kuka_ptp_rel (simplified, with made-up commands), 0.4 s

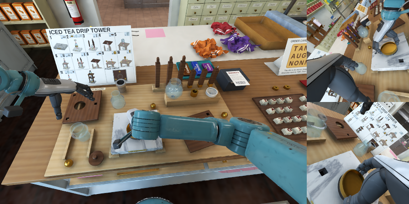R joints 55 13 -77 111 15 -91 67, 428 38 824, 0 0 -100, 96 27 0, 68, tips 15 6 124, 24 89 126, 6 89 125. L joints 46 55 -28 118 74 -77 -6, 469 233 943, 0 1 -100, -65 76 0, 96, tips 15 12 123, 23 -106 124, 6 -106 125. Torso joints 270. Base. Camera 159 -7 1319, 63 -6 -78, -10 -100 0

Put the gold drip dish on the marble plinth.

R: PTP_REL {A1 -0.46, A2 0.08, A3 -0.33, A4 -0.63, A5 -0.54, A6 0.85, A7 0.04}
R: GRIP(54.0)
